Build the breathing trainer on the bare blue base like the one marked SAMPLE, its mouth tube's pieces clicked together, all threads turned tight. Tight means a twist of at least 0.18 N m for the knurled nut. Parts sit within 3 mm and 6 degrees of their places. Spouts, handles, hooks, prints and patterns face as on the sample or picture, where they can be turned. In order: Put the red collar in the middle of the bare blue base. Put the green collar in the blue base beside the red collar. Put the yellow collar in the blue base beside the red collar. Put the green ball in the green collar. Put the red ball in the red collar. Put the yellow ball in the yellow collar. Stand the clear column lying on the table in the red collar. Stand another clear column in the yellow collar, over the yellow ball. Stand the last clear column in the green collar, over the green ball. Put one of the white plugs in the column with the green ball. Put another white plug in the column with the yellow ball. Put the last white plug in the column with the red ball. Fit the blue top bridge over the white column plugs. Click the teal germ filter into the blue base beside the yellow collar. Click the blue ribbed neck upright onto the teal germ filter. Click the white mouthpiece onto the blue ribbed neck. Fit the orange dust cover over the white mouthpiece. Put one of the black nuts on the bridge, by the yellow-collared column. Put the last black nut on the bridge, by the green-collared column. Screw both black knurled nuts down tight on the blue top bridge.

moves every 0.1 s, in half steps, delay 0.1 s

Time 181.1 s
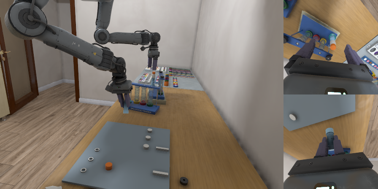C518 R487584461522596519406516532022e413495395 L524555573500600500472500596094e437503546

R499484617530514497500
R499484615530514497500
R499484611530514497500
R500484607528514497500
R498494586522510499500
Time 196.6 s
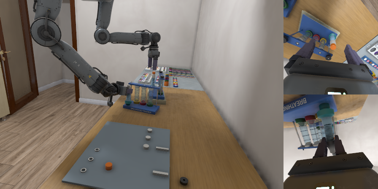C518 R487579508550527582415500552026e412501423 L524555573500600500472500596094e437503546

hold
R493520493493500505500
R494514495496500504500
R496508498498500502500
R500502500500500500510
R500500500500500500508
hold
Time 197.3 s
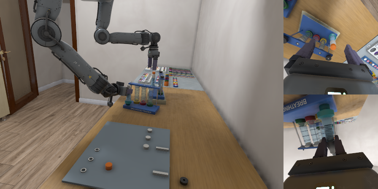C518 R487580508550526582414500552026e413502423 L524555573500600500472500596094e437503546

hold
R500498498
R500480498
R500460498
R500438486500504504500e443482489
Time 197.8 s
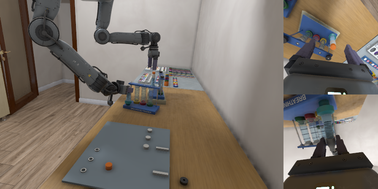C518 R488576508550527582415500552034e411501422 L524554573500600500472500596094e437503546

R500428468497508510500
R499452441496516518500
R501486420496522522500
R502510412493524523500
R500522409493526525500
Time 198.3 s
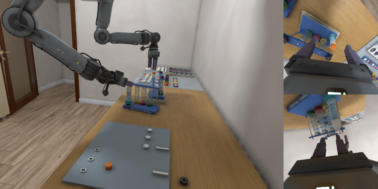C518 R488565493556538574423490563034e395495418 L524555573500600500472500596094e437503546

R500526409495526526500
R500528409495524526500
R500528409493524525500
R498526409493526525500
R496528409493524525500e484490498
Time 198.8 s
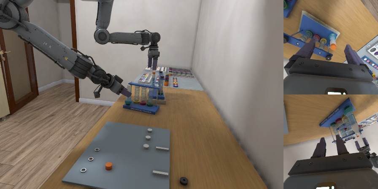C518 R487573465560558555447477582034e386489413 L524555573500600500472500596094e437503546

R498526409493524525500
R498526411493524525500
R496526409493524525500
R496526409493526525500
R496526409491526527500
